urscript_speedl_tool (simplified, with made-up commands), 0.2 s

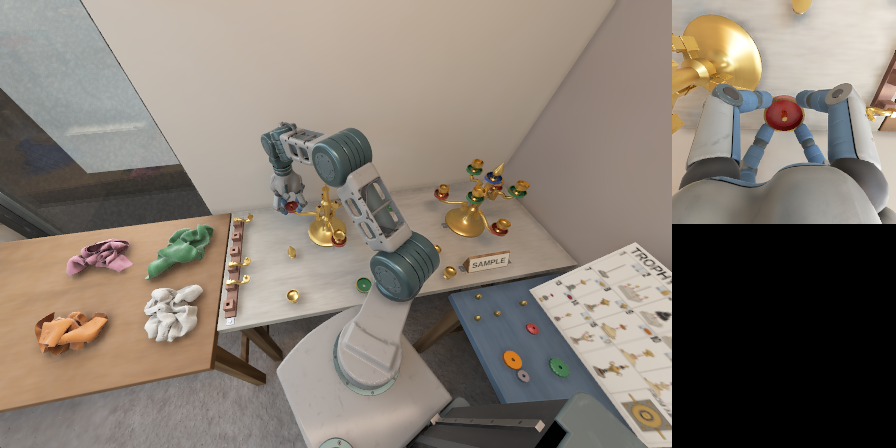R -167 639 615, 1 100 0, -83 1 56, 50, tips 0 -34 157, 34 0 157, 0 35 157, -35 0 157. Base. Head -33 51. Camera 1550, 0 77 63, 100 0 0

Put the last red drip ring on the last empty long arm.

speedl(in_tool([0.000, 0.000, 0.000, 0.00, 0.00, 0.00]), a=5)
rq_move(197)
set_thumb([0.000, -0.066, 0.022])
set_index([0.086, 0.000, 0.034])
set_middle([0.000, 0.092, 0.035])
set_ring([-0.085, 0.000, 0.030])
set_base([0.000, 0.000, 0.00])
set_head([0.00, 0.00])
